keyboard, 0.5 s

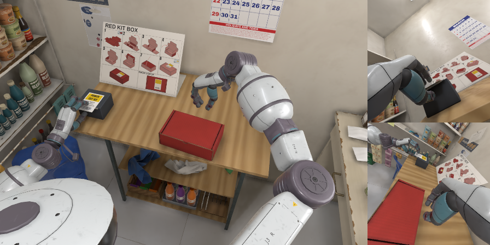R 93 749 821, 0 100 -2, -84 1 54, 19, tips 21 38 153, 30 77 155, 6 77 154. L -421 822 862, 25 35 90, -10 94 -33, 30, tips 21 -33 153, 30 -83 155, 6 -83 154. Base. Camera 1720, 1 72 69, 100 -2 0

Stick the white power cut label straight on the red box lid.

R> a1 f1 w1 L> f1 w1
